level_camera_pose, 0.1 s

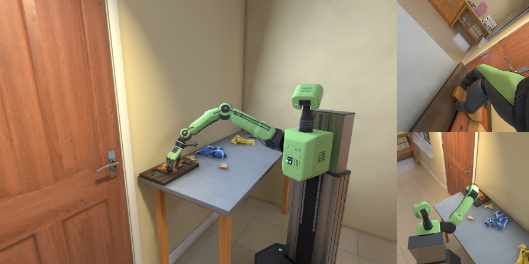R -160 494 1146, -16 98 14, -55 3 -83, 31, tips 14 24 124, 24 70 125, 6 70 125, -10 43 56. Base. Camera 1420, 0 23 97, 100 2 0
R460624537484598514445503417031t500500500i500500500m500500500r500500500 B500500500

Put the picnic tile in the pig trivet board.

R460624536484598515445504417016t502524493i498489497m500488495
